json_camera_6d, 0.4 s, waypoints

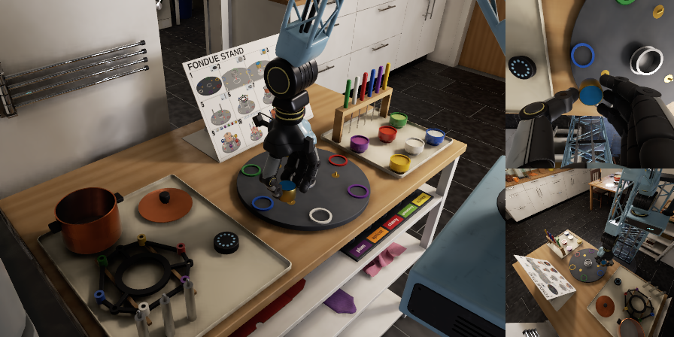R 80 37 1032, 1 81 59, 73 -41 55, 42, tips 0 -31 176, 30 25 177, 0 34 179, -30 26 177. Camera 727, 0 -82 -57
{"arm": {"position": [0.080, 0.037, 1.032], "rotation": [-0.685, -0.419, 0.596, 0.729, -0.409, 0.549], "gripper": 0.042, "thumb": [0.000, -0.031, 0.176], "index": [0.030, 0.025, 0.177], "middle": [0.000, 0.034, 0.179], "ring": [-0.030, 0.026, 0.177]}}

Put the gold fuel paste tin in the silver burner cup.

{"arm": {"position": [0.123, -0.029, 1.106], "rotation": [-0.684, -0.423, 0.594, 0.729, -0.414, 0.545], "gripper": 0.027, "thumb": [0.000, -0.024, 0.174], "index": [0.030, 0.025, 0.177], "middle": [0.000, 0.023, 0.177], "ring": [-0.030, 0.025, 0.177]}}
